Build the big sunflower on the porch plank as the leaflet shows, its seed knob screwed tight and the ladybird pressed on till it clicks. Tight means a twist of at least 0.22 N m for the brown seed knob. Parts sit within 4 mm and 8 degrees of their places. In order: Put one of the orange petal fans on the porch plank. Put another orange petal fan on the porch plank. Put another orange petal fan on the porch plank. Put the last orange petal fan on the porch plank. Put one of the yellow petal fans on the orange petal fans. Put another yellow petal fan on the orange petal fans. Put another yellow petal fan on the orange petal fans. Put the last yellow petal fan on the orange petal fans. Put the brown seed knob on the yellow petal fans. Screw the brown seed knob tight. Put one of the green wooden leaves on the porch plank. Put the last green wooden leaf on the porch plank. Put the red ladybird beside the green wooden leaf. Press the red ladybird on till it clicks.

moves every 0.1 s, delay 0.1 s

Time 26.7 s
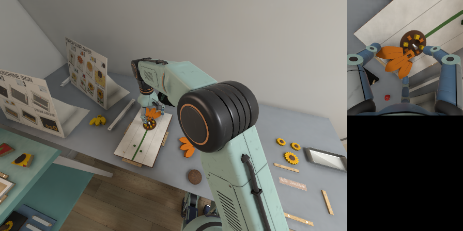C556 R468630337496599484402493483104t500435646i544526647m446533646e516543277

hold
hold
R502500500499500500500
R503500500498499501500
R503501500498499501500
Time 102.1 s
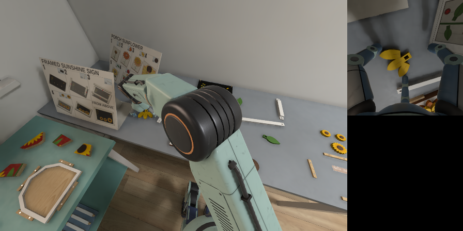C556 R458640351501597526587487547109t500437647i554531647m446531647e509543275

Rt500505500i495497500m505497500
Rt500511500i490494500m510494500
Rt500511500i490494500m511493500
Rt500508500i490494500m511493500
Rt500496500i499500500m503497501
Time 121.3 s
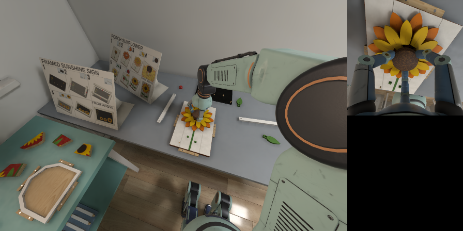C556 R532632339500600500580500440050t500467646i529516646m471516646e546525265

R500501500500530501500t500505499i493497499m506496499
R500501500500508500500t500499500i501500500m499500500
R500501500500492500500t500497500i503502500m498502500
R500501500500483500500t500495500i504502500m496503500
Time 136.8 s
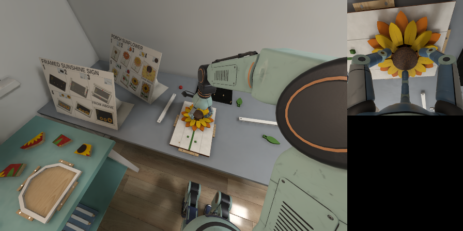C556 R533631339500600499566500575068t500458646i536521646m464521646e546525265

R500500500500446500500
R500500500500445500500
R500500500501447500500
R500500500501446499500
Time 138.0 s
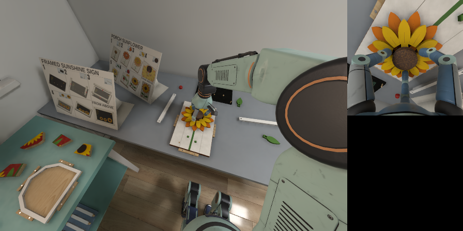C556 R533631339500600499400500497068t500458646i536521646m464521646e546525265

R500500500501446500500
R500500500500447499500
R500500500500446499500t500505500i495497500m505497500
R500500500500445500500t500511500i490494500m510494500
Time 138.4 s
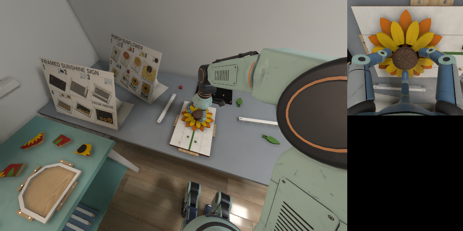C556 R533631339500600499433500426068t500458646i536521646m464521646e546525265

R500500500500450500500t500511500i490494500
R500500500501471500500t500502500i497498500m503498500
Rt500508497i489493496m511494496
R500500500500500500500t500515494i480488491m520488491
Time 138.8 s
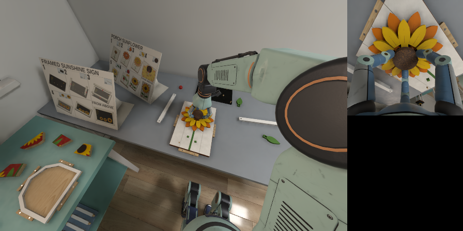C556 R533631339500600500493500400054t500465647i531518647m470518647e546524265

Rt500519493i476486489m523487490
Ri477487490
hold
R500499500500504500500t500517494
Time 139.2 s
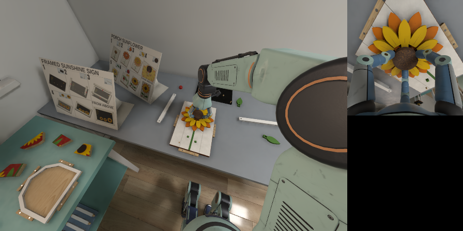C556 R533632339500600499493499400051t500466646i529517646m471517646e546525265

R500499500500523500500
R500499500500543500500
R500499500500553500500
R500499500500555501500
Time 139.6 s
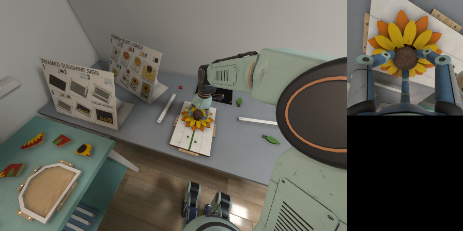C556 R533632339500600500452500412051t500466646i530517646m471517646e546524265

R500499500500555501500
R500499500499555500500
R500499500499555500500
R500499500500555500500
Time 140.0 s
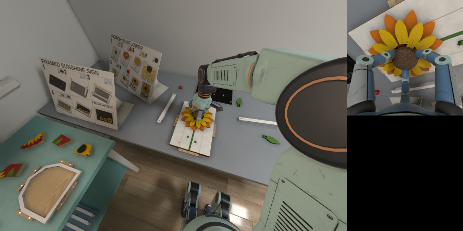C556 R533632339500600499403500476051t500466646i530516646m472517646e546525265

R500499500500555501500
R500499500500556501500
R500499500500555500500
R500500500500555500500m521486491
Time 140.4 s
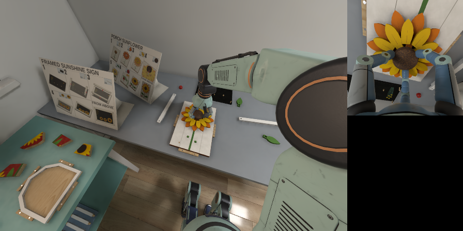C556 R533632339500600499417500555051t500466646i530516646m472517646e546525265

R500500500500556501500
R500499500500555501500
R500499500500555501500
R499500500500555501500
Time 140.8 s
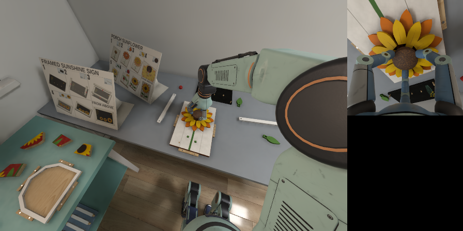C556 R533632339500600499485501599051t500466646i530516646m471517646e546525265

R500499500500555500500
R500499500500555500500
R500499500500554501500
R500499500500555501500
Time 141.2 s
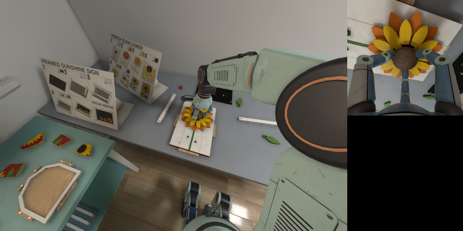C556 R533632339500600499563500578051t500466646i530516646m471517646e546525265

R500499500500555500500
R500499500500555500500
R500500500500556500500
R500500500500555500500
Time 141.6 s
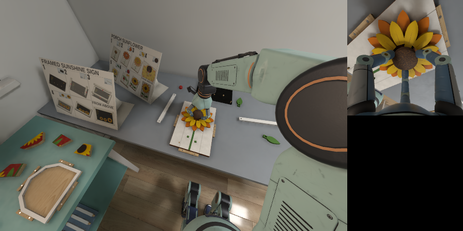C556 R533632339500600499600500507051t500466646i530516646m471517646e546525265

R500499500500556500500
R500499500500556500500
R500500500500555500500i477488490m521485491
R500500500500551500500t500513496i482491494m516489494
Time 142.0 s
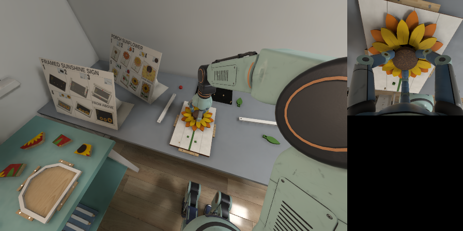C556 R533632339500600499572499431051t500466646i530516646m471517646e546525265

R500499500500530500500t500504499i494497499m506496499
R500499500500507500500t500499500i501500500m499501500
R500500500500492500500t500497500i503501500m498502500
R500500500500483500500t500496500i504502500m496502500
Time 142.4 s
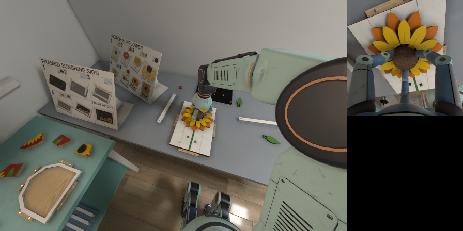C556 R533632339500600499545499411055t500464646i531518647m470517646e546525265

R500500500501468500500t500494500i506503500m494503500
R500500500501453500500i504503500m495503500
R500500500500446500500m497502500
R500500500500444500500
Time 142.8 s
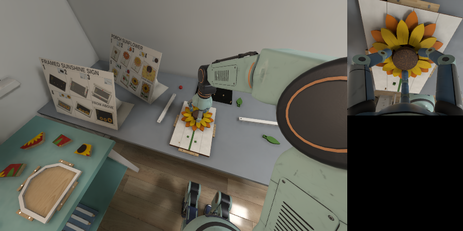C556 R533632339500600500584500446067t500459646i536520646m464520646e546524265

R500500500500444500500
R500500500500445499500
R500500500501446499500
R500500500500446500500
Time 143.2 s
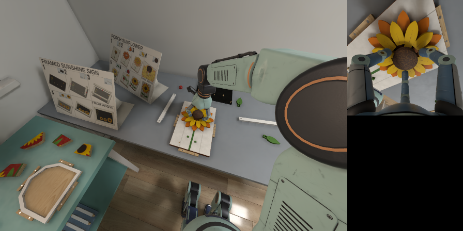C556 R533632339501600499596500527068t500458646i536521646m464521646e546525265

R500499500500445500500
R500500500500445500500
R500500500500445500500
R500500500500445500500
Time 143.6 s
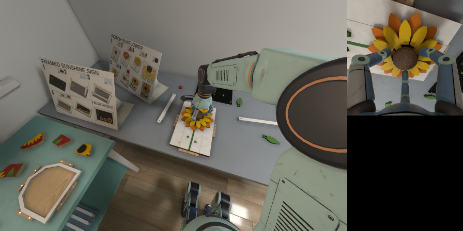C556 R533632339500600499546500589068t500458646i536521646m464521646e546524265

R500500500500446500500
R500500500500445500500
R500500500501444499500
R500500500501446499500
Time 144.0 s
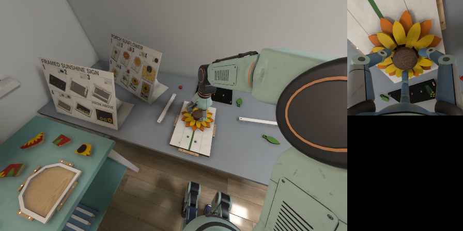C556 R533632339500600499466501594068t500458646i536521646m464521646e546525265

R500500500500445500500
R500500500500444500500t500505500i495497500m505497500
R500500500500446499500t500511500i490494500m510494500
R500500500500449499500t500511500i490494500m510494500
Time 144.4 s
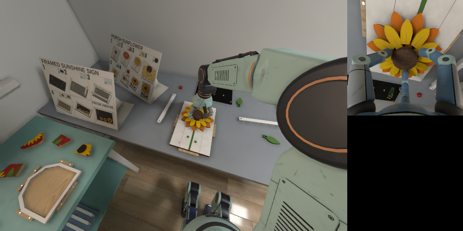C556 R533632339500600500408500539063t500461646i534520646m466520646e546524265

R500500500500468500500t500501500i497498500m503498500
R500500500500490500500t500507498i489494496m511494496
Rt500515494i480488491m520489491
Rt500519493i477486489m524487489
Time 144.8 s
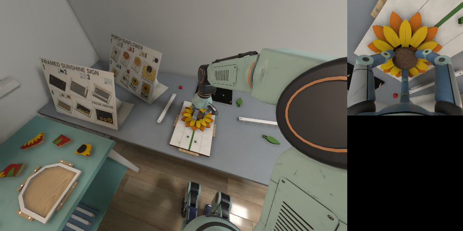C556 R533632339500600499400500503052t500466646i529517646m471516646e546525265

hold
hold
R500499500500523500500
R500499500500545500500
R500499500500554501500
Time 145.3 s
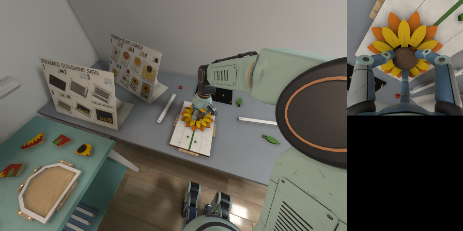C556 R533632339500600499401500516050t500467646i529516646m471517646e546525265

R500499500500554501500
R500499500500555500500
R500499500500554500500
R500499500500554501500
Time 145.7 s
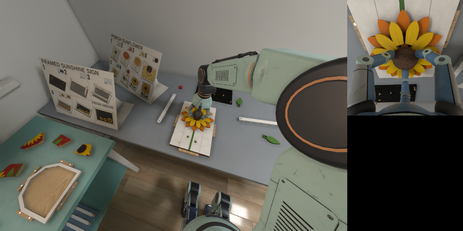C556 R533632339500600499443501582050t500467646i529516646m472517646e546525265

R500499500500554501500
R500499500500554500500
R500499500500555500500
R500499500500554501500
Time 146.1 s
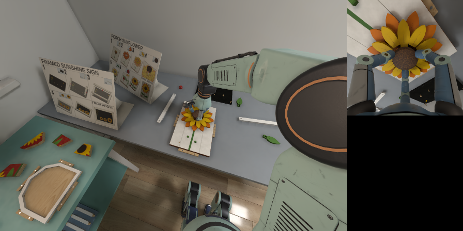C556 R533632339500600500521500598050t500467646i529516646m472517646e546525265

R500499500500552501500
R500499500500544500500i477488490m522486490
R500499500500534500500
R500499500500528501500
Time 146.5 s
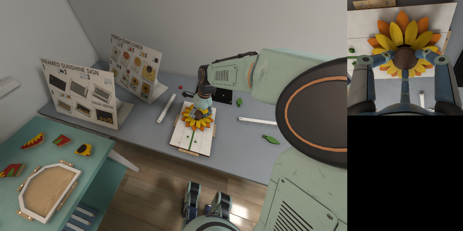C556 R533632339500600499582500557050t500467646i529516646m472517646e546525265

R500499500500528501500
R500499500500527500500
R500499500500528500500
R500499500500528500500
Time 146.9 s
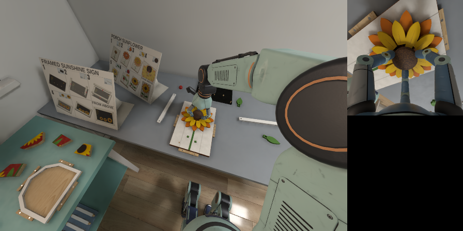C556 R533632339500600499598500519050t500467646i529516646m472517646e546525265

R500499500500528500500
R500499500500528500500i476490490m520485490
R500499500500527500500
R500499500500521500500i474491490m519483491
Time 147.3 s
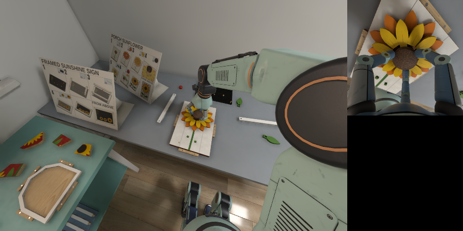C556 R533632339500600499598500478050t500467646i530514646m473518646e546525265

R500499500500514500500
R500500500500496500500i473494490m518481491
Rm518480490
hold
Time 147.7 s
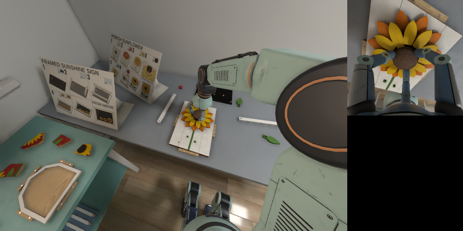C556 R533632339500600499593500463050t500467646i530514646m473518646e546525265

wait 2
Rt500512496i484494494m514488494
Rt500503499i496499499m503497499
Rt500498500i501501500m499501500
Rt500496500i503502500m497501500
Rt500493500i506504500m494503500
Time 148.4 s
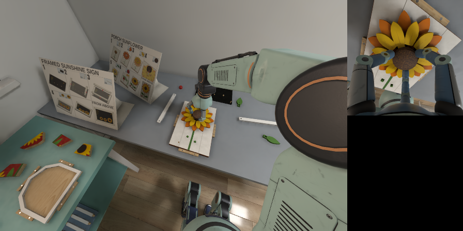C556 R533632339500600499594500466054t500465646i531516646m470519646e546525266

Rt500492500i507505500m492503500
Rt500495501m495502501
Ri502502500
Rm499500500
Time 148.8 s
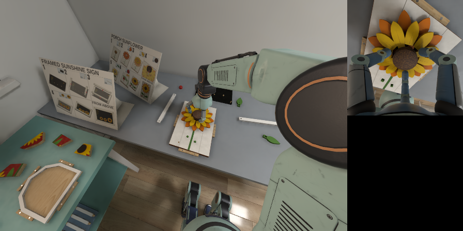C556 R533632339500600499594500466070t500457646i537521646m463521647e546525265

R500499500
R500497500t500505500i496498501m505497500
R500492500m504498500
R503486499502500500500t500505500i496498500m504498500
R512478495506499499500t500501500i499500500m501500500
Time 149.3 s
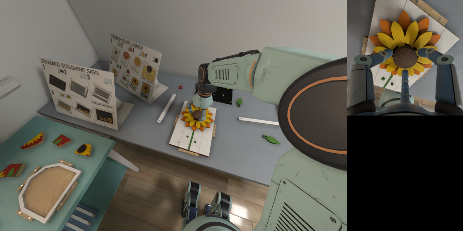C556 R533629339500600499594500466062t500461647i534519647m466519647e546524265

R525475489511498499500t500504499i494497499m506497499
R539479483517497498500t500501500i499500500m501499500
R549486479520497497500t500504499i495497499m505497499
R553491478519497495500t500500501i499499500m501499500
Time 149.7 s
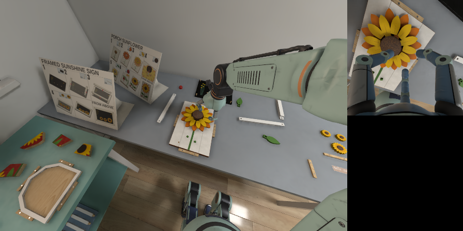C556 R545620334502598519595504470055t500464646i531518646m470518646e550515250

R555495478516497494500t500503500i495497499m505497499
R555497478510496493500t500500501i501501501m499501501
R556499478505497492500
R557501479501498492500t500499500
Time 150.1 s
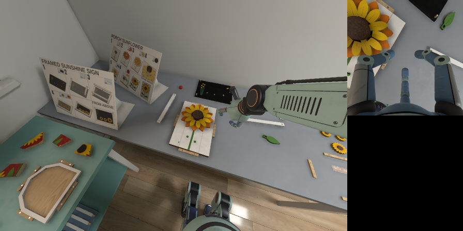C556 R569618325508592539597502476051t500466647i529517646m472516646e553509233

R556502480497498493500
R557502480494497494500m499500500
R556503480491497497500
R557504480487497500500
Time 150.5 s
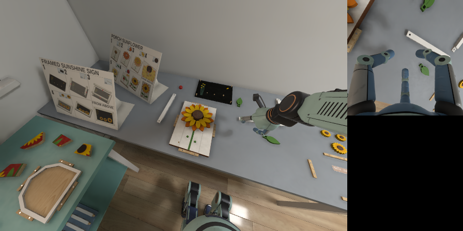C556 R593619316514592536598493480054t500465647i530518647m470517647e554508230

R556506482483497503500
R556510482480496506500
R550515484480496508500
R538523488484498507500
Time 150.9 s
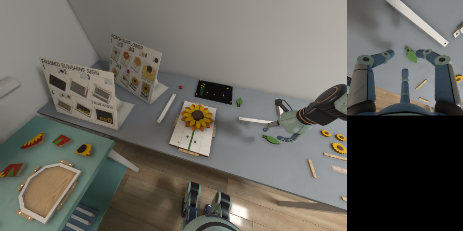C556 R617622306505599513599496487054t500465647i530518647m470517647e563512240

R522527494490499504500
R510522497495499501500
R503514499
R500507500
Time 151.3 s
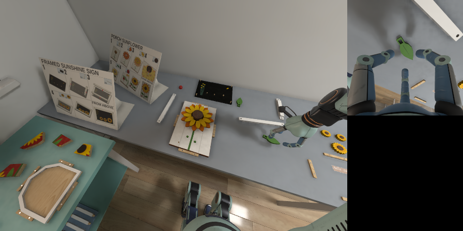C556 R625632303500600500599500490054t500465647i530518647m470517647e574520251

hold
hold
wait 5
R499501500
hold
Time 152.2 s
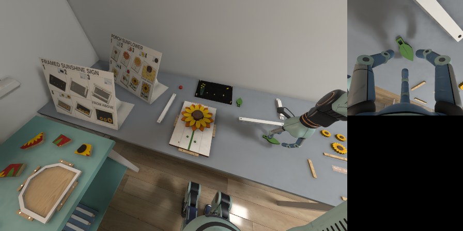C556 R625633303500600500599500490054t500465647i530518647m470517647e575521251

hold
R500504501
R500508503500499500500
R500512503500498500500
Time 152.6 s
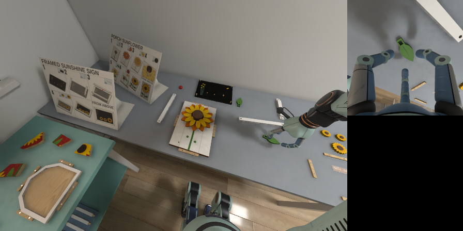C556 R625634304500600500599500490054t500465647i530518647m470517647e575521252

R499515502
R499514501500499500500
R500512500
R500509500
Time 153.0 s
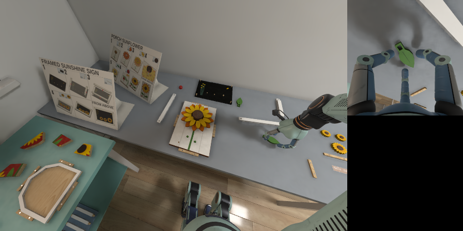C556 R624639305500600500600500492054t500465647i530518647m470517647e577523254

R500506500
hold
R500502500
Rt500506500i494496499m505497500
Rt500512500i489493500m510494500
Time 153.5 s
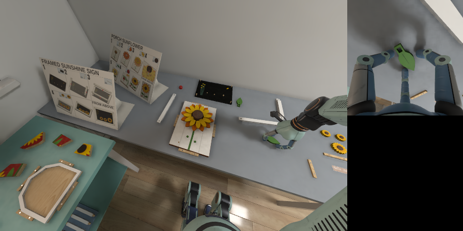C556 R625642305500600500600500492054t500465647i530518647m470517646e578524255

Rt500512500i489494500
Rt500511500i490494500m511494500
Rt500501499i497498498m502500499
Rt500503497i493496496m506498497
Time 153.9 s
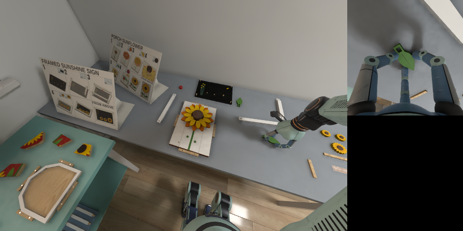C556 R625641305500600500600500492037t500475647i523513648m476513647e578524255

Rt500504497i492495495m507497496
Ri492495497
Rm506498498
hold
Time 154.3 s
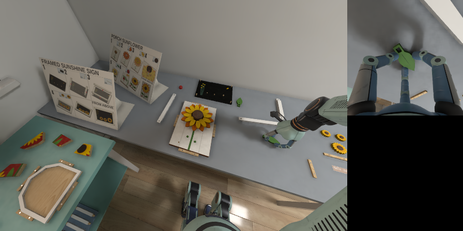C556 R625642305500600500600500492036t500475646i523513646m477513646e578524255

hold
R500495500
R499488500
R498474499501500500500
R494464499502499499500
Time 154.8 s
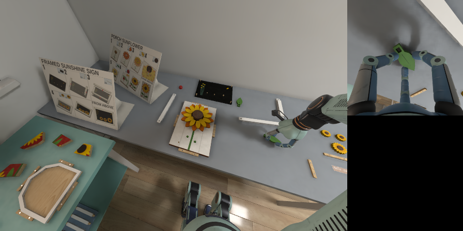C556 R624638305500600500600500492036t500475646i523513647m477513646e577523254

R482461498506497496500
R469465497511495493500
R454476496516493490500
R445489495517491490500
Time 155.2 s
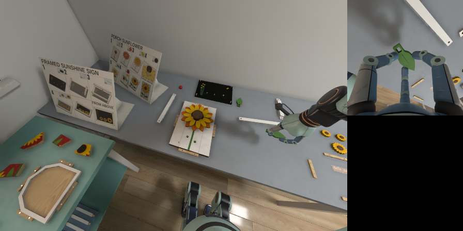C556 R615623304508599513600493497036t500475646i523513647m477513646e565514243

R440496495515490491500
R440499495511490494500
R439500496507490498500m506499499
R439500497504490501500
